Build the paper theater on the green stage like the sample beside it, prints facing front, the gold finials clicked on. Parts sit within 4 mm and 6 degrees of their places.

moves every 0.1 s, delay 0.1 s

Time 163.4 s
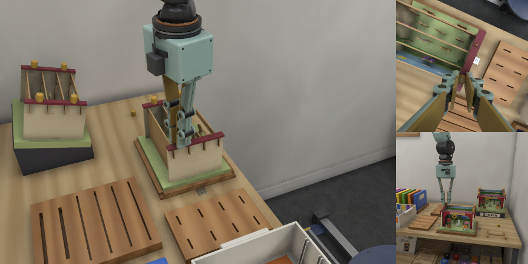C536 R491615411500600500561500421014e552430407

R500500500500500500508
hold
hold
R500498500
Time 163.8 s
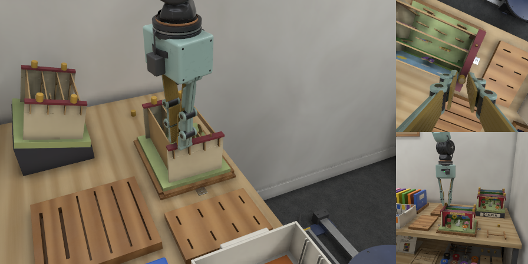C536 R491615411500600500561500421023e552430407

R500488500
R499478501500500500510
R496476508
R491482518
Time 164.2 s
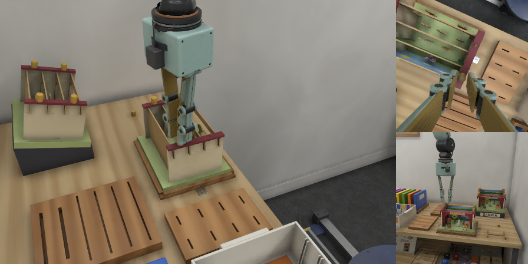C536 R491610411500600500561500421023e555427407

R484490531
R480495540
R477500546
R476502548
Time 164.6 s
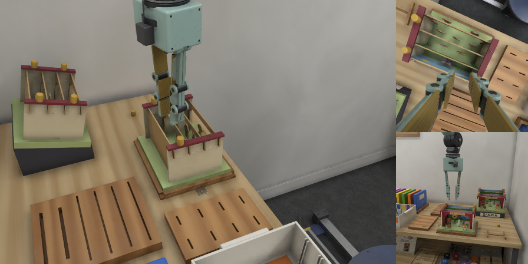C536 R485605423500600500561500421033e556426415

R475504549
R475505549
R475505549
R476504549
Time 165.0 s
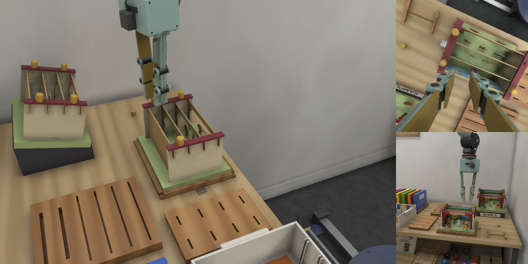C536 R474606444501600499561498421033e551435428

R476505549
R475505549
R475507549
R476511548
